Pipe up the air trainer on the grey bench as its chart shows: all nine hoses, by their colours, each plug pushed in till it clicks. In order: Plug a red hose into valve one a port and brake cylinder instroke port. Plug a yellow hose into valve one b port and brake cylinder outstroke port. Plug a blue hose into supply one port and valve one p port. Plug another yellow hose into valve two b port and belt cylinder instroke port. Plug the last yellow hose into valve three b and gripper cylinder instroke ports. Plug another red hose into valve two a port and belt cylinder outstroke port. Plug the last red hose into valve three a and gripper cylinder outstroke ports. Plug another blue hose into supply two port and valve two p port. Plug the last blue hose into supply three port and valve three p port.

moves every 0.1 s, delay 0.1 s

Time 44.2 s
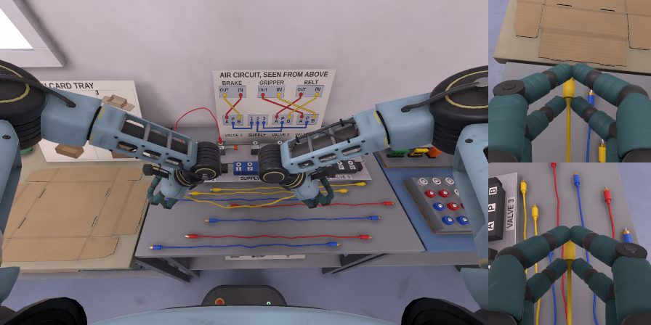C553 R557619312570571500489511401000t519494630i519507630m481509631r481490631e581538299 L440619312430571496489495599000t519509630i519495629m481489631r481509630e419535298 E500553

R471461500506527529500 L504461500502477469500
R469467499506529528500 L502467500503475471500i500503499
R467472499508531526500 L500472499505474473500
R466476498509532524500e517495488 L499477498506472475500
R463481498509533523500e512496491 L499481497507472477500
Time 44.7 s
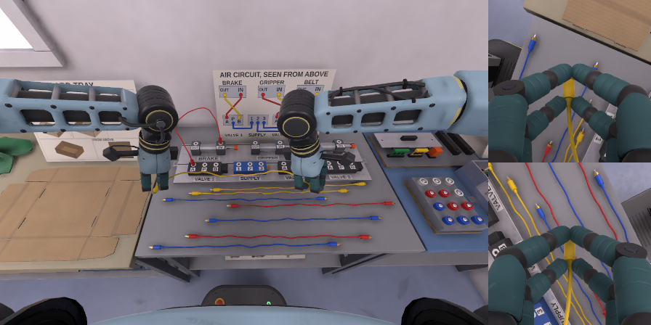C553 R545604312534594490451509413000t519494630i519507630m481509631r481490631e595533291 L443605312470594484458502591000t519509630i519495629m481490631r481509630e397530283 E500553

R460484498509533522500 L499485499507471477500
R454489503508534521500 L501489508506471478500
R448493509506534521500 L503494520506471478500
R441497518507532520500e482503512 L505498538507473480500e493507492
R436500527508527518500e471502517 L506500555509477483500
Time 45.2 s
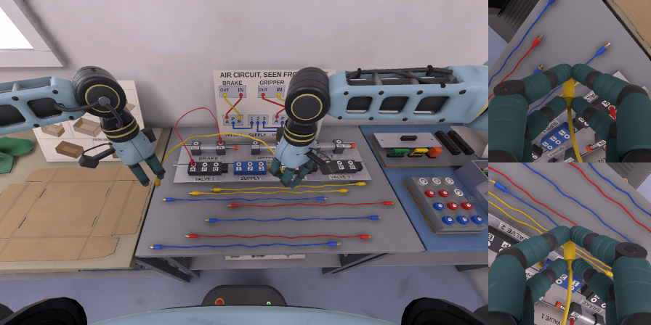C553 R527599313502600495417498445000t519494630i519507630m481509631r481490631e597532290 L444599315507599488428513568000t519509630i519495629m481490631r481509630e384535269 E500553

R436504533511518513500e461500520 L506501568511485488500
R437509537513510508500e451502522 L505502576514492494500
R440516540516504504500e445505521 L505502581516497497500
R442523541517502503500e444509518 L506504582518499500500
R445530542518500502500 L508511580519500500500
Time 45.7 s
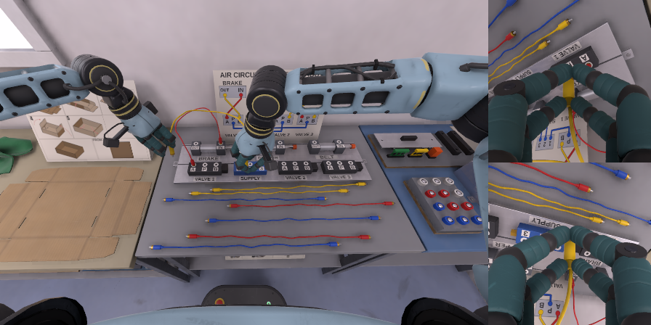C553 R500602328487598512406492466000t519494630i519507630m481509631r481490631e576533299 L446600344525597507418517555000t519509630i519495629m481490631r481509630e392535279 E500553

R447536542519500502500 L509521577519500501500
R451543542519500502500 L509537567519500501500
R457548541518500502500 L509550556518500501500
R470549533514500501500 L507557536514500501500
R484546523510500501500e472528499 L505557518510500501500
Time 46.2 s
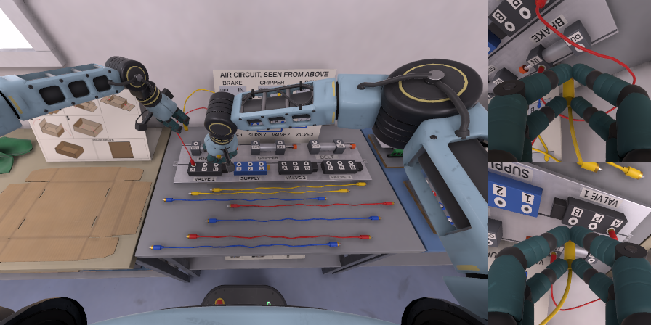C553 R481616344486594532406498465000t519494630i519507630m481509631r481490631e558541302 L449610371525593527418506557000t519509630i519495629m481490631r481509630e402541289 E500553

R494536512 L504547506
R499524505 L503534500
R500513501 L502519498
hold
hold
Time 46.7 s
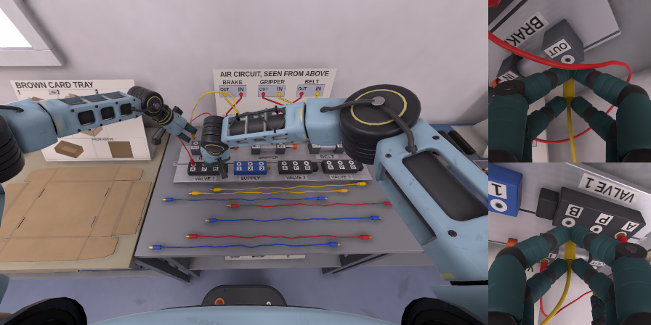C553 R477629350485591539406500465000t519494630i519507630m481509631r481490631e551548302 L450627376524591534418501557000t519509630i519495629m481490631r481509630e406549292 E500553

hold
hold
hold
hold
L502499499
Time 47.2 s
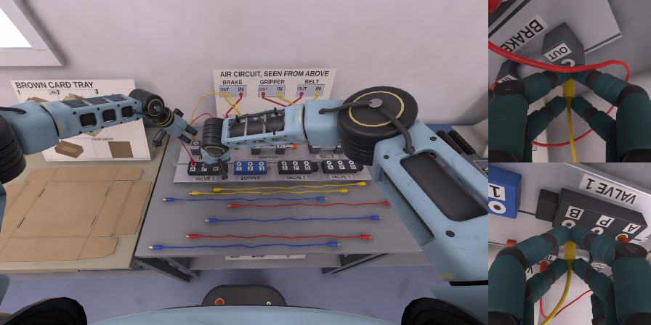C553 R477629351485591540406500465000t519494630i519507630m481509631r481490631e551549302 L450628376524591535418500557000t519509630i519495629m481490631r481509630e406549292 E500553

R502499498
L503499499
hold
hold
hold
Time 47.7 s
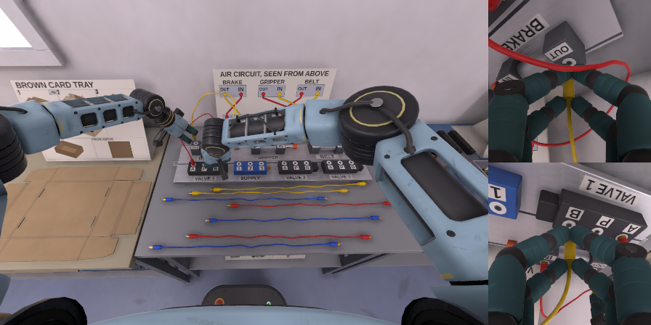C553 R477629350485591540406500465000t519494630i519507630m481509631r481490631e551549302 L451628376524591535418500557000t519509630i519495629m481490631r481509630e406549293 E500553

hold
R501503499502500500500 L500502498501500499500
R501507499503499500500 L500505498502500499500
R501510499504499500500 L500508497503500498500e499504500
R501511499505500500500 L500509497503500498500e499503499
R501510499 L500509498
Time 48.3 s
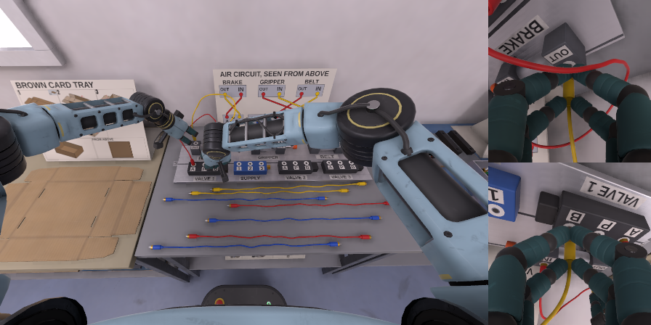C553 R477632351485589542407501464000t519494630i519507630m481509631r481490631e551550302 L450629376525590537418500557000t519509630i519495629m481490631r481509630e405550292 E500553

R501509498 L500509498
R501508498 L500508499
R502507499 L501506499
hold
hold
